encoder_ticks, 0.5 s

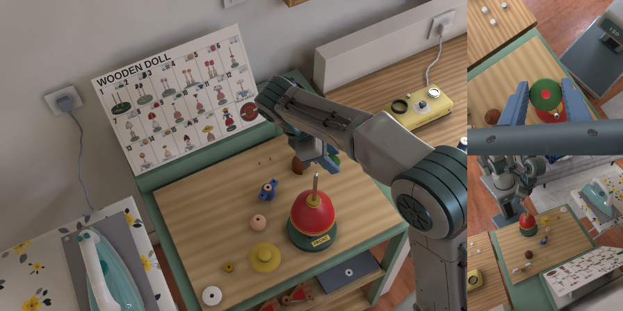R joints 0 14 -1 101 -22 87 -43, 445 -90 338, -35 -37 -86, -73 68 0, 37. Torso joints 492. Camera 71 355 1201, 50 -28 -82, -60 -79 -10
2049,2207,2036,3193,1800,3038,1558,37,492

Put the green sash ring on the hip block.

2020,2240,2052,3193,1812,3023,1608,34,492
